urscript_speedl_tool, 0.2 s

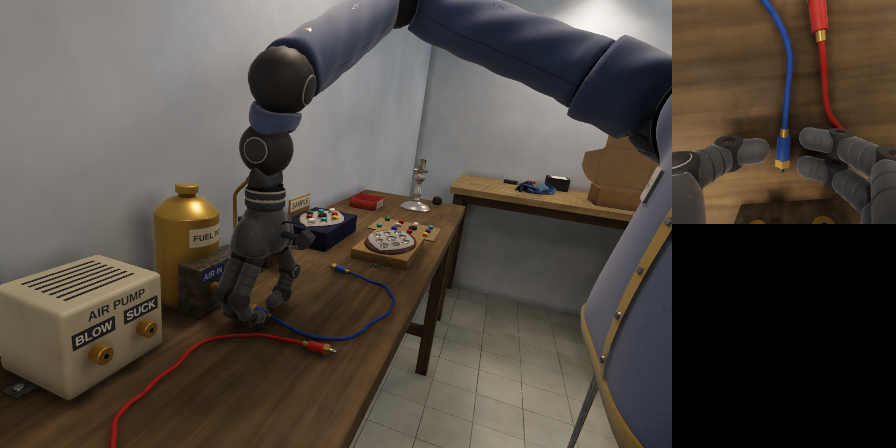R -89 327 583, 2 100 0, -52 1 -85, 27, tips 0 -26 159, 15 24 160, -15 24 160. Base. Camera 1136, 3 28 96, 100 -9 0

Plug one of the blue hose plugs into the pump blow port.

speedl(in_tool([0.002, 0.002, 0.044, 0.00, 0.00, 0.00]), a=5)
rq_move(210)
set_thumb([0.000, 0.000, 0.000])
set_index([0.000, 0.000, 0.000])
set_middle([0.000, 0.000, 0.000])
set_base([0.000, 0.000, 0.00])
